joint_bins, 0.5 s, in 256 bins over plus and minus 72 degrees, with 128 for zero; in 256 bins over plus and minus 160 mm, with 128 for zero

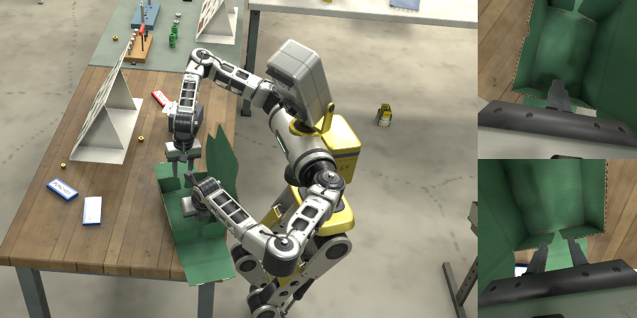R joints 109 37 -107 112 -78 80 -21, 398 -122 945, 1 0 -100, 100 4 1, 39. L joints 93 49 -91 116 -79 67 -20, 396 88 951, 3 -42 -91, -100 -8 0, 0. Torso joints 370. Base. Camera 671 1251 2199, -25 -72 -65, -96 26 7

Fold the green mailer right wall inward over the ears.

128 128 128 128 128 128 128 93 141 149 122 130 125 147 183 0 127 128 128 128
